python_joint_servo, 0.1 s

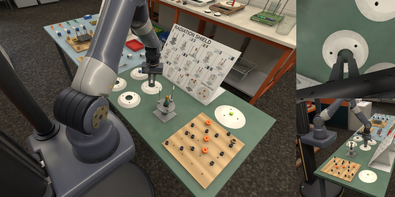R joints -25 54 85 0 41 -21, 490 197 38, -1 0 -100, -72 70 0, 13. Torso joints 584. Base. Camera 11 -330 644, 45 52 -72, 77 -64 2
arm.servo_j([-0.429, 0.946, 1.485, 0.000, 0.721, -0.371])
arm.gripper.move(0.013)
torso.move(0.584)
base.move(0.000, 0.000, 0.000)

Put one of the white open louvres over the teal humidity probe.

arm.servo_j([-0.428, 0.978, 1.479, 0.000, 0.694, -0.372])
